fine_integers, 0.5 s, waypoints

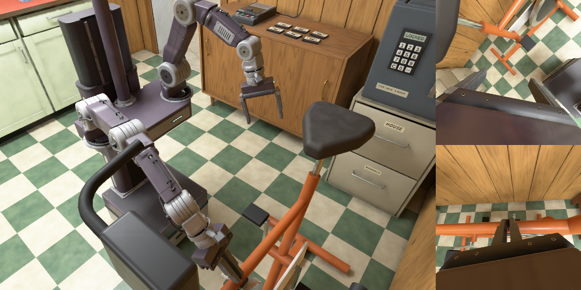R 730 -250 701, 58 13 -81, 21 -98 -1, 10. L 488 231 844, 32 3 -95, -80 -52 -29, 110. Camera 932 -560 1507, -48 57 -67, 77 64 -1
73049,-25010,70073,-29038,-2998,-9487,993,48753,23099,84372,-25616,14246,-3936,10953

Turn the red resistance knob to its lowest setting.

72797,-25038,69654,-27636,-5634,-10219,14,48756,23093,84376,-25615,14243,-3931,11000
